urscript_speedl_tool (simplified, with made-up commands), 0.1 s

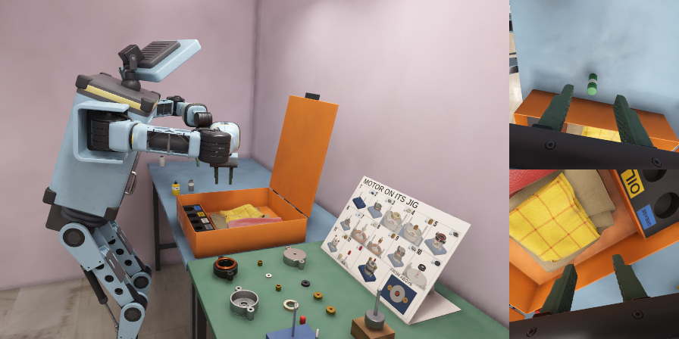R -108 468 1418, -1 99 15, -100 0 -4, 46. L -215 456 1629, 7 98 -17, 93 0 36, 52. Base. Camera 642, 1 28 96, 100 -5 0

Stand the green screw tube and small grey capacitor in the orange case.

right: speedl(in_tool([-0.114, 0.060, 0.044, 0.01, 0.09, 0.31]), a=5)
right: rq_move(148)
left: speedl(in_tool([0.163, -0.029, 0.016, 0.00, 0.00, 0.00]), a=5)
left: rq_move(135)
set_base([0.000, 0.000, 0.00])
